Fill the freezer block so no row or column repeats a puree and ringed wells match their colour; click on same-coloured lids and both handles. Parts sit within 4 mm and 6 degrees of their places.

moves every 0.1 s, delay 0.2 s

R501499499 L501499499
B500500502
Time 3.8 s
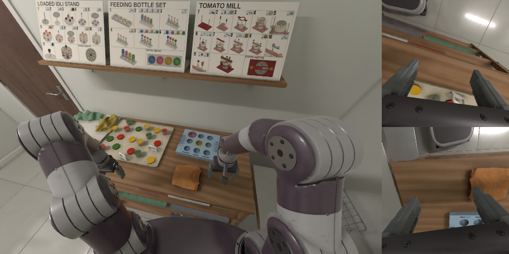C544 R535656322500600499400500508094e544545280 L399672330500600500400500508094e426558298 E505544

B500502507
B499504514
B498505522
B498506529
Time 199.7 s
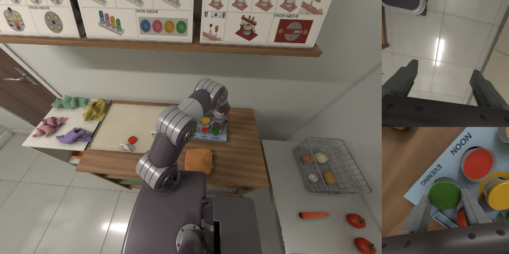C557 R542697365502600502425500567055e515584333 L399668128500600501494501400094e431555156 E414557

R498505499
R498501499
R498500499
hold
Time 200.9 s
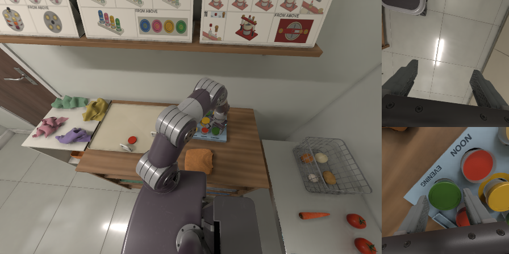C557 R541697364502600501425501567062e514583332 L398668128500600500494500400094e431555155 E414557

R467482492500489500500
R452491488499484501509
R445497487499481501500
R443499487499480501500
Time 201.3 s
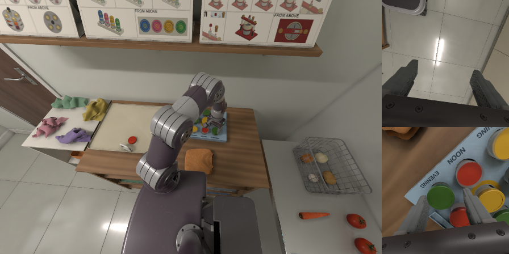C557 R534691363502600502420501560062e509576330 L398668128500600500494500400094e430555155 E414557

R442499487500480501500
R443500487500481501500
R443500487499481501500
R443500486499481501500
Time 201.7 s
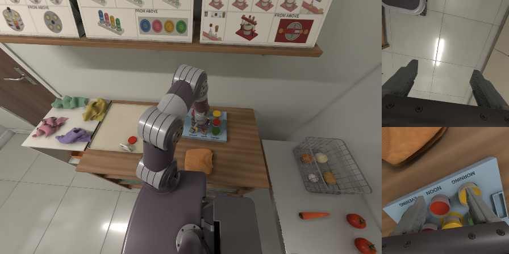C557 R511690357501600502406501535071e497570330 L399668128500600500494500400094e431555155 E414557

R443500486499481501500
R442500487499480501500
R442500487499480501500
R442500486499481501500
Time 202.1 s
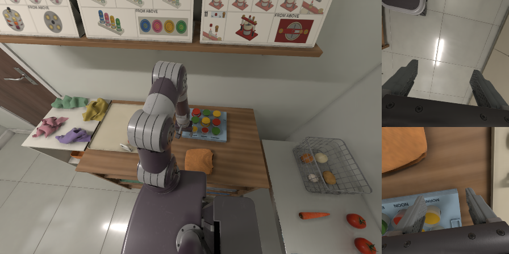C557 R484691351501600501400501504071e478566330 L399668128500600500494500400094e431555155 E414557

R443499486500481501500
R444500486500481501500
R449502487499482501500
R456505489499485502500
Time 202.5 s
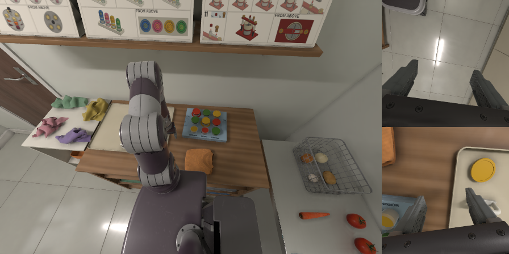C557 R461690345501600501403502476071e461566327 L399668128500600500494500400094e431555155 E414557

R469508493499490502500
R482510496500494501500
R492506498
hold
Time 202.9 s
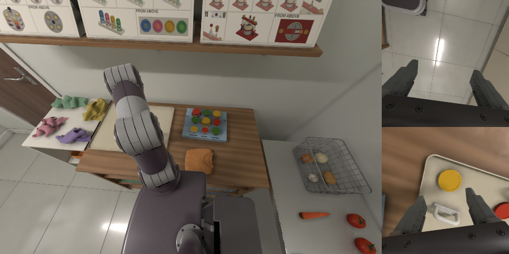C557 R445693342501600500409501458071e451568326 L399668128501600500494500400094e431555155 E414557

hold
R501500500
R501503500
R501515498
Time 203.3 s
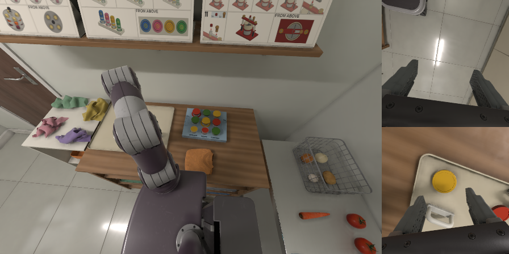C557 R444694341500600501410501457071e450569326 L399668128501600500494500400094e431555155 E414557

R502528496
R502534497
R501532499
R501521499
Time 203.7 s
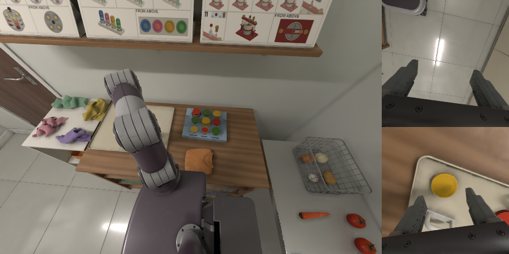C557 R444701341500600500410500457071e449574329 L399668128500600500494500400094e431555155 E414557

R501509499500500500473
hold
hold
hold
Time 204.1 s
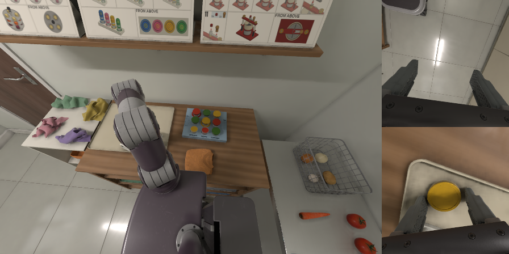C557 R444710340500600500410500457055e448584331 L399668128501600500494500400094e431555155 E414557

hold
hold
hold
R502499500
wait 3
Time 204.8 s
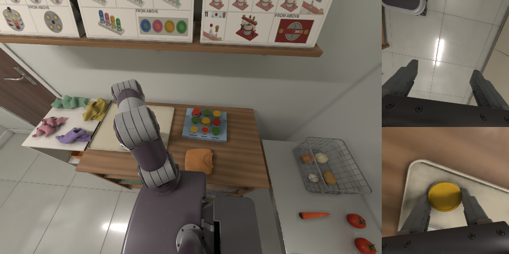C557 R445710340500600500410500457055e448584331 L399668128501600500494500400094e431555155 E414557

R501486500
R501471501
R504459501
R509454503500499500500
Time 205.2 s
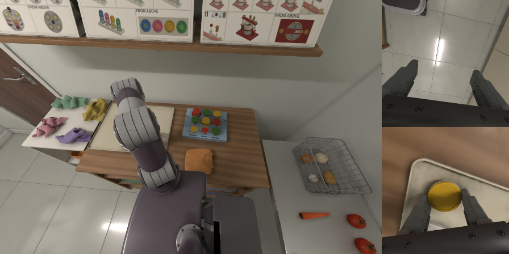C557 R445706340500600500410500457055e449582330 L399668128501600500494500400094e431555155 E414557

R522459509501498501500
R535468515502498501500
R544479520502498501500
R548487522502498500500
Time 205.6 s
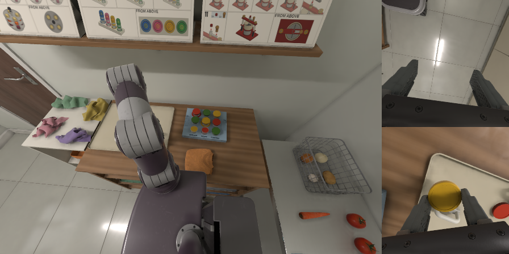C557 R453688344498600503411499455055e460563324 L399668128501600500494500400094e431555155 E414557

R550493523502497500500
R551497523503497500500
R551499522504497500500
R550500522503497500500
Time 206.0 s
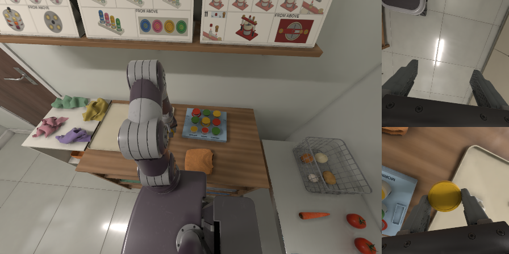C557 R472684354495600505413499451055e474562324 L399668128501600500494500400094e431555155 E414557

R549500521503498500500
R548500521503498500500
R543499519503498500500
R536500516502498500500
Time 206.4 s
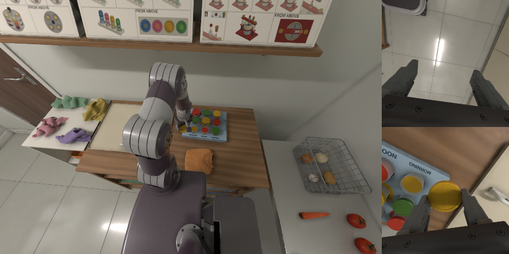C557 R490684362493599509414499448055e484565325 L399668128500600500494501400094e431555155 E414557

R526500511502498500500
R517500508
R509499504
hold
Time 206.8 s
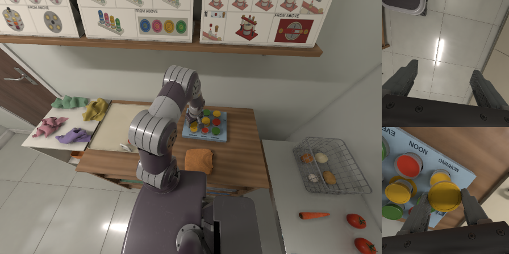C557 R503684368492599512416500446055e492568326 L398668128500600500494500400094e431555155 E414557

hold
hold
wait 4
R499514498
R500527497
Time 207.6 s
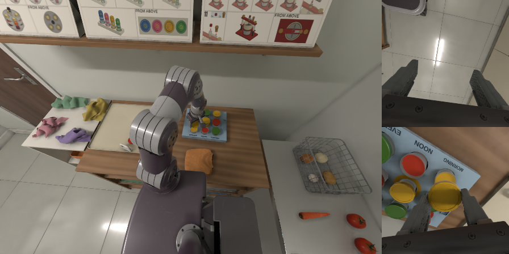C557 R505684369492599512416500446055e494569327 L399668128500600500494500400094e431555155 E414557

R501527499
R500519500
R499512500
R499506500
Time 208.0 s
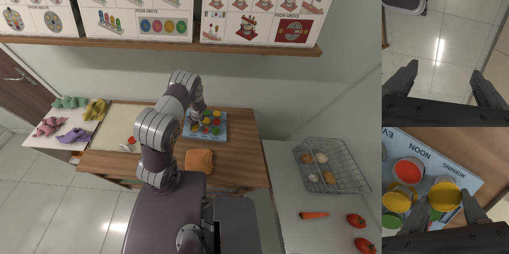C557 R505693368492599512416500446055e495577330 L399668128500600500494500400094e431555155 E414557

hold
R499501500
R498501502
R497501504499500499500
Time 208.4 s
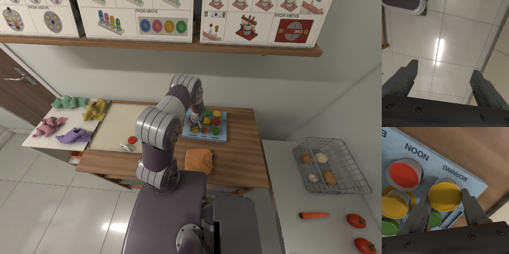C557 R505696368492599512416500446055e495578331 L399668128500600500494500400094e431555155 E414557

R498502503493500496500
R499504501488500493500
R500503500491500494500
hold
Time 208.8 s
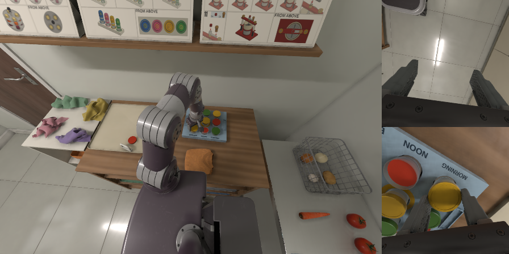C557 R504697370496600505416500446055e493579337 L399668128500600500494500400094e431555155 E414557

R500499500500500499500
hold
hold
R500503499
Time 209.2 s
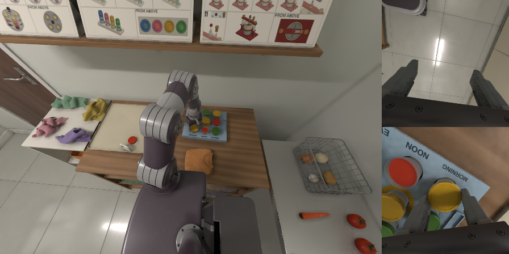C557 R504698370500600500416500446055e493580337 L399668128500600500494500400094e431555155 E414557

R501507498
R501508498
R501509498
hold
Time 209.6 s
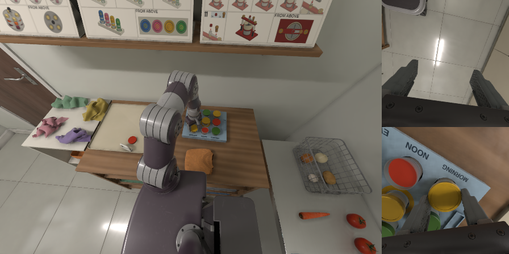C557 R504698370500600500416500446055e493580338 L399668128500600500494500400094e431555155 E414557

hold
R500504498
R500500498
R500499498
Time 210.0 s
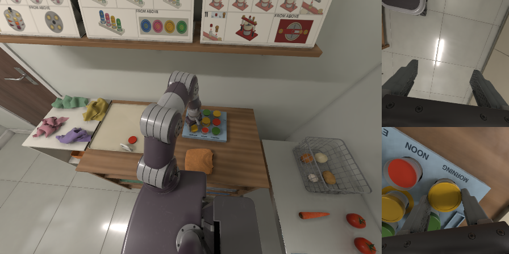C557 R504699370500600501416500446055e493580338 L399668128501600501494501400094e431555156 E414557

hold
hold
R500499499500500500510
R500499500500500500506
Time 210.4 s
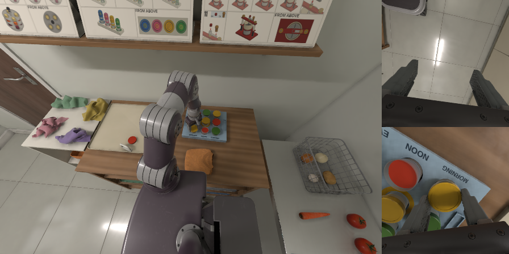C557 R504698369500600500416500446055e493580337 L399668128500600500494500400094e431555155 E414557

hold
hold
R499498499
R495488499
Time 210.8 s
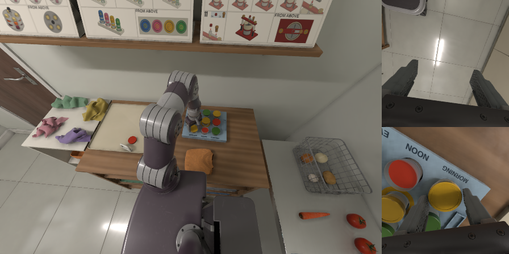C557 R504698369500600500416500446061e493580338 L399668128500600500494500400094e431555155 E414557

R488478498
R472479495500499500500
R456487492500498500509
R447494492500498500500
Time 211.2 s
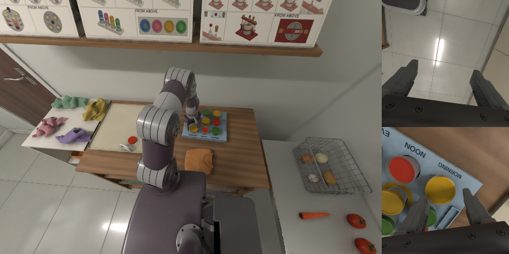C557 R500693369500600500416501446061e490576336 L398668128500600500494500400094e431555155 E414557

R445498492500498501500
R445500492499498501500
R445500491499498501500
R445500491500498501500
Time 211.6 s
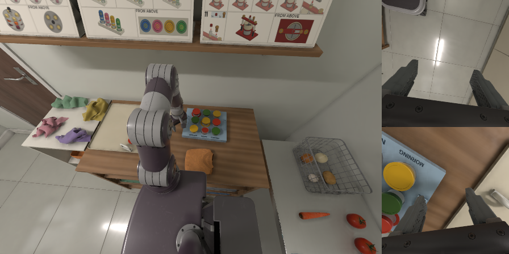C557 R476690365501600500418501443070e474571334 L399668128500600500494500400094e431555155 E414557

R446500491500498502500
R446500491500498502500
R445500492500498501500
R445499492500498501500
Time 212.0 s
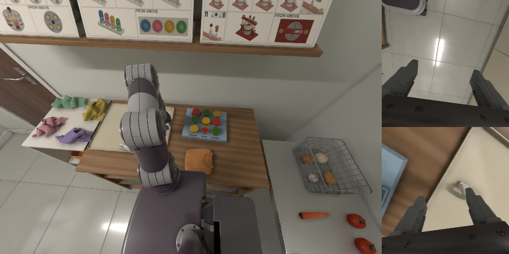C557 R453690361501600500420501441070e460570332 L399668128500600500494500400094e431555155 E414557

R445499491499498502500
R446500491499498502500
R446500492500497501500
R446500491
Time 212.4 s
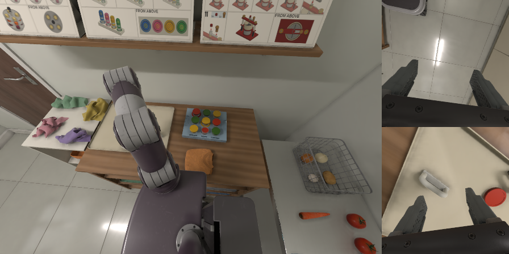C557 R433690359501600500421501439070e449571329 L399668128501600500494500400094e431555155 E414557

R447500491500498502500
R453502492499498502500
R460504494
R473507496500499501500
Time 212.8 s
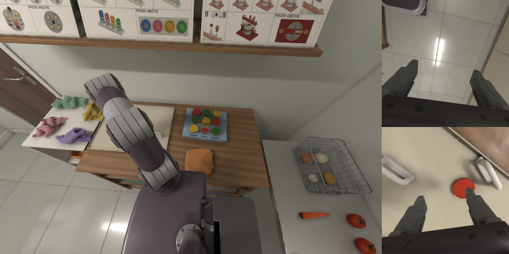C557 R411691355501600501423501436070e436575326 L399668128501600500494500400094e431555155 E414557

R485509498
R494506500
hold
hold
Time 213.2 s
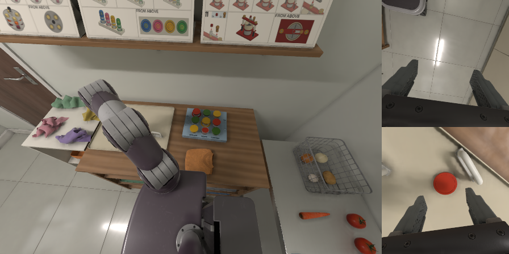C557 R401694354501600500424501435070e429580324 L399668128501600500494500400094e432555155 E414557

hold
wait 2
R502499500
hold
hold
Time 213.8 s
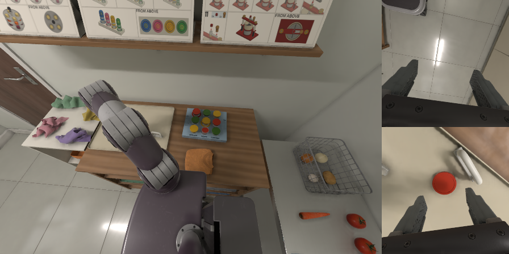C557 R401694354500600500424500435070e429580325 L399668128501600500494500400094e431555155 E414557

hold
R501515500
R501531500
R501537500
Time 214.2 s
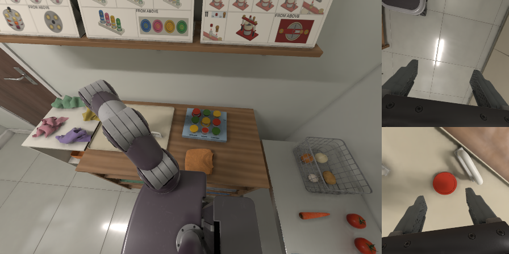C557 R401695354500600500424500435070e429580325 L399668128501600500494500400094e431555155 E414557

R500532500
R501521499
R501509499500500501474
hold
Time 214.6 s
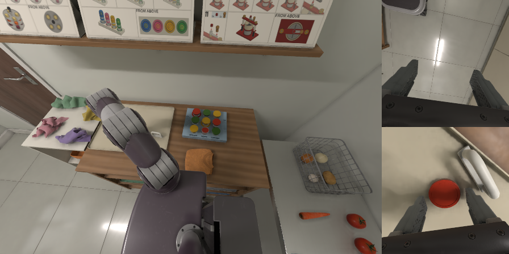C557 R401710354501600500424500435070e426593328 L399668128501600500494500400094e432555155 E414557

R501499500
hold
hold
hold
hold
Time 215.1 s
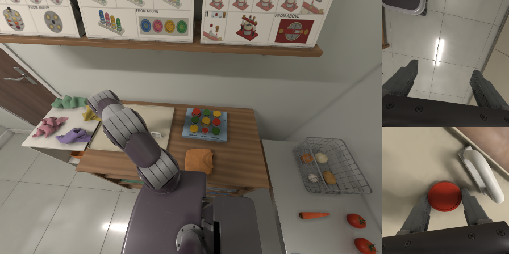C557 R401710354500600500424500435056e426593328 L399668128501600500494500400094e431555155 E414557

R501484499
R502468499
R507455500500501500500
R515451501500502500500
R530457503501504500500
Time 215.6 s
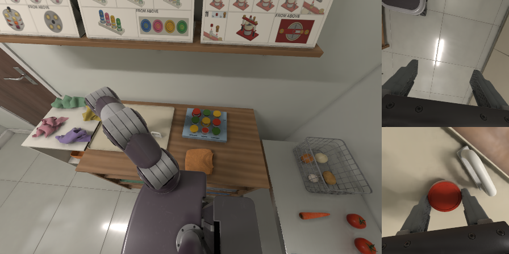C557 R401704354499600500424500435056e427587327 L399668128501600500494500400094e432555155 E414557

R545469504501506500500
R553481505501508500500
R557488506501509500500
R558494506501509500500
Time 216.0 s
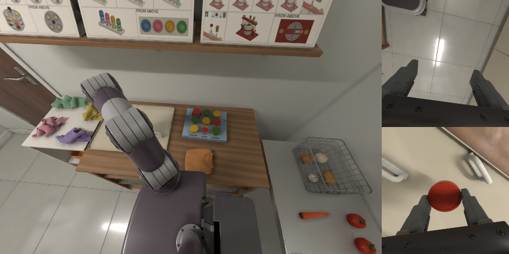C557 R412687355498600502420500439056e437572324 L399668128501600500494500400094e431555155 E414557

R559497505501509500500
R559499505502509500500
R559499506502509499500
R559499506501509499500
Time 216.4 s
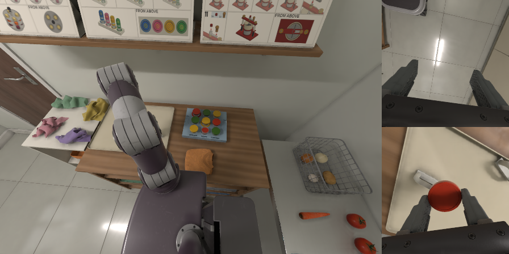C557 R436684357497600504413499450056e452565325 L399668128501600500494500400094e431555155 E414557

R559500505501509500500
R559500505502509500500
R560500505502509499500
R560499505502509499500
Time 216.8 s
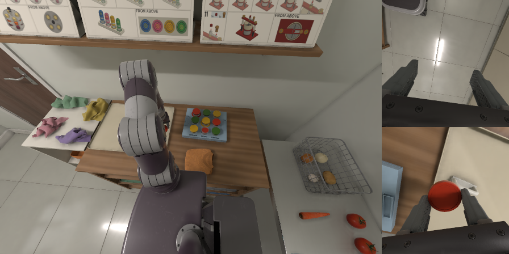C557 R462684360496600506407498463056e470564327 L399668128501600500494500400094e431555155 E414557

R559499505502509499500
R559500505502509499500
R559500505502509499500
R559500505502509499500
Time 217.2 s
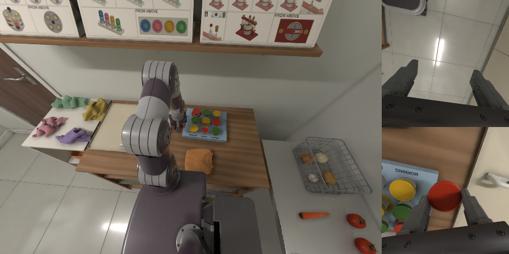C557 R484684362496599510403499474056e481564326 L399668128500600500494500400094e431555155 E414557

R558500505502509499500
R553499504502508499500
R545499503501507499500
R533500502500505499500
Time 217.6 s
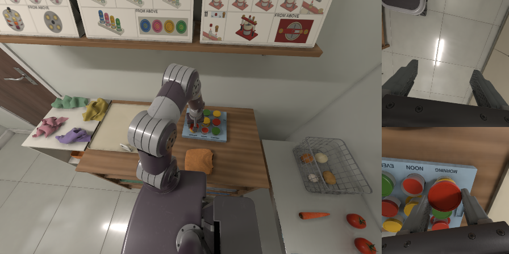C557 R510684365497599513401499488056e497568325 L399668128500600500494500400094e431555155 E414557

R522500502501503499500
R511499501501502499500
hold
hold
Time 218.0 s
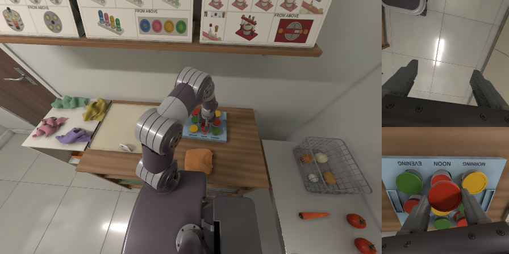C557 R522684366498599514400499494056e502569325 L398668128500600500494500400094e430555155 E414557

hold
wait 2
R499500500
hold
hold
